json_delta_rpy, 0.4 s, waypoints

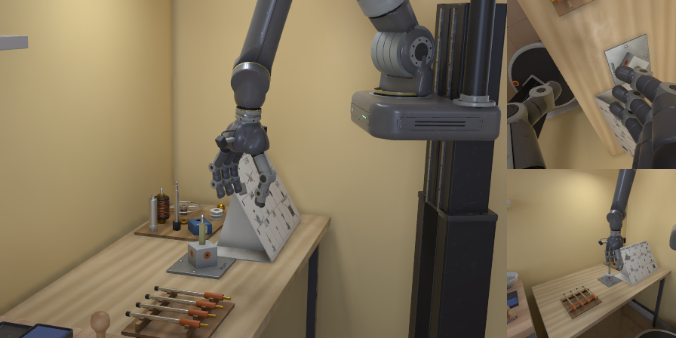R 439 35 240, 5 -9 -99, 69 -71 10, 73, tips 0 -56 176, 30 40 178, 0 40 178, -30 40 178. Base. Camera 544 1617 656, -8 -97 -22, -100 8 2

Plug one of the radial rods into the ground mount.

{"arm": {"position": {"x": -19.7, "y": -48.6, "z": -18.9}, "rotation": {"roll": -7.8, "pitch": 16.9, "yaw": 15.2}, "grip": 0.26, "thumb": {"thumb_x": 0.0, "thumb_y": 18.1, "thumb_z": 0.0}, "index": {"index_x": 0.0, "index_y": -19.0, "index_z": 0.0}, "middle": {"middle_x": 0.0, "middle_y": -19.0, "middle_z": 0.0}, "ring": {"ring_x": 0.0, "ring_y": -19.0, "ring_z": 0.0}}, "base": {"forward": -0.2, "left": 0.0, "turn_left": 0.0}}
